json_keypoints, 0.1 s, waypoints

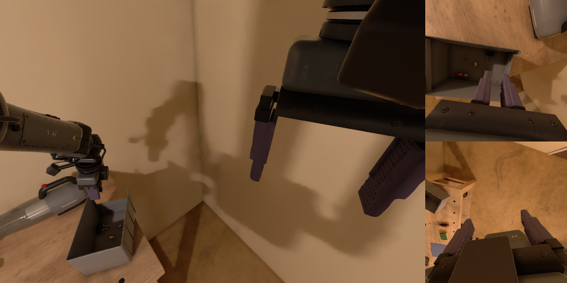R 392 -9 1443, 0 0 -100, 0 -100 0, 94. L 443 564 1073, -10 18 -98, 79 61 3, 22. Base. Camera 241 35 1577, 75 32 -58, 39 -92 0
{"right": {"points": [392.0, -8.7, 1562.6, 392.0, 48.4, 1442.6, 392.0, -65.6, 1442.5]}, "left": {"points": [455.4, 542.3, 1190.1, 459.6, 577.2, 1073.4, 426.3, 551.7, 1072.2]}, "base": [0.0, 0.0, 0.000]}

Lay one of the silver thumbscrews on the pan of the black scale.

{"right": {"points": [392.1, -8.8, 1561.8, 392.1, 48.2, 1441.9, 392.0, -65.8, 1441.8]}, "left": {"points": [443.7, 527.4, 1171.8, 455.6, 547.7, 1052.3, 422.6, 521.8, 1052.0]}, "base": [0.1, 0.3, -0.001]}
